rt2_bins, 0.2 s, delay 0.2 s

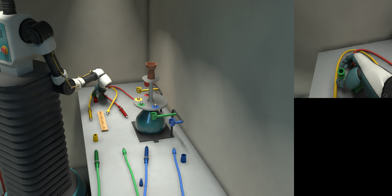R 478 -97 30, -16 60 -79, 97 25 -1, 42, tips 15 18 124, 23 76 125, 6 75 125, -10 40 66, -21 39 60. Base. Camera -972 -1363 922, 78 45 -44, 50 -86 1

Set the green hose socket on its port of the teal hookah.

0 128 128 128 128 128 128 166 128 130 128 128 126 128 128 126 128 128 128 128 128 128 128 128 128 128
